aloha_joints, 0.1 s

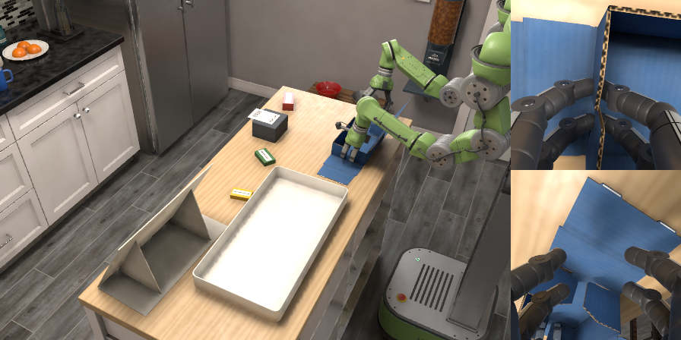R joints 12 -5 43 73 140 150 -95, 490 -201 950, 2 34 -94, -87 -46 -18, 51, tips 19 -33 147, 18 34 147, -18 34 147, -18 -34 146. L joints -13 -24 58 69 145 111 -110, 485 95 905, 21 -7 -98, 3 -100 8, 0, tips 17 5 146, 18 -7 145, -18 -6 145, -18 6 145. Torso joints 799. Base. Camera 20 1624 2133, 39 -66 -64, -87 -50 -1
[-0.234, -0.413, 1.019, 1.201, 2.534, 1.934, -1.922, 0.00, 0.017, 0.005, 0.146, 0.018, -0.007, 0.145, -0.018, -0.006, 0.145, -0.018, 0.006, 0.145, 0.216, -0.080, 0.749, 1.277, 2.443, 2.612, -1.658, 0.40, 0.019, -0.033, 0.147, 0.018, 0.034, 0.147, -0.018, 0.034, 0.147, -0.018, -0.034, 0.146, 0.799, 0.000, 0.000, 0.000]

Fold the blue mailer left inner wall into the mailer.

[-0.233, -0.404, 0.998, 1.187, 2.546, 1.915, -1.914, 0.00, 0.019, -0.019, 0.132, 0.018, 0.026, 0.125, -0.018, 0.025, 0.126, -0.018, -0.025, 0.126, 0.228, -0.062, 0.772, 1.228, 2.453, 2.602, -1.820, 0.40, 0.019, -0.033, 0.147, 0.018, 0.034, 0.147, -0.018, 0.033, 0.147, -0.018, -0.033, 0.146, 0.798, 0.000, 0.000, 0.000]
